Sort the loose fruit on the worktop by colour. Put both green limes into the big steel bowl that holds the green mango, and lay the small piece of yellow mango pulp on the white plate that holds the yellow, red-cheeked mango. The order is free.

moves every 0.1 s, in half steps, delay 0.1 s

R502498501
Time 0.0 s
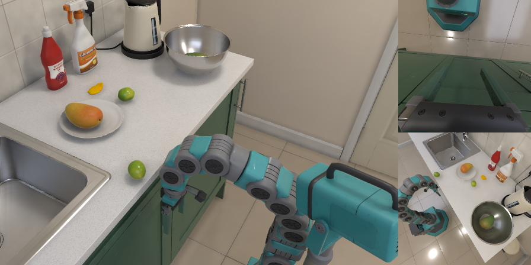C541 R497751433500600500453500412080e555681418

Re501498508
Re504496521
Re507496528
Re505496529
Re505498529
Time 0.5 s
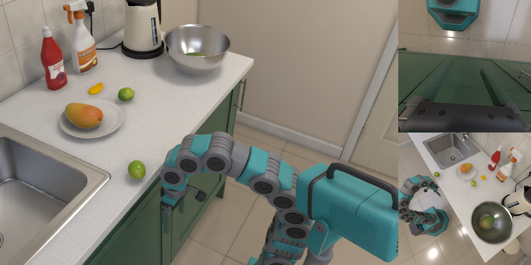C541 R497751433500600500453500412080e556680423

Re504500531
Re503500530
Re503500530
Re501502531
Re500504530
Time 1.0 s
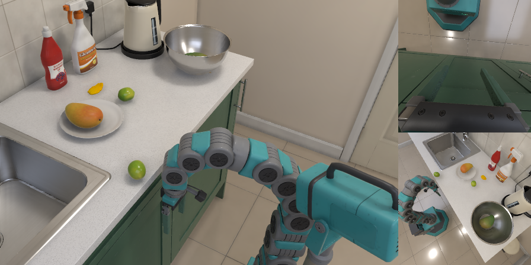C541 R497751433500600500453500412080e557680432

Re500504530
Re498506529
Re498508529
Re495508529
Re495508529
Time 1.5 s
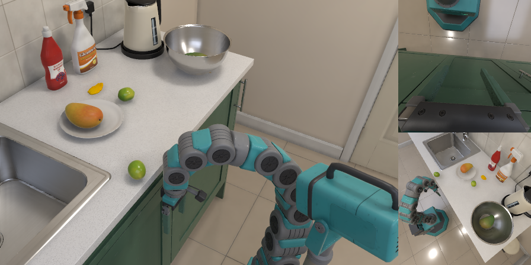C541 R497751433500600500453500412080e556682441

R500496500500500503493e499506524
R502482497501500506500e511498508
R506462492502502511500e527488491
R507438485504504521500e550480478
R505418481507504528500e564476468
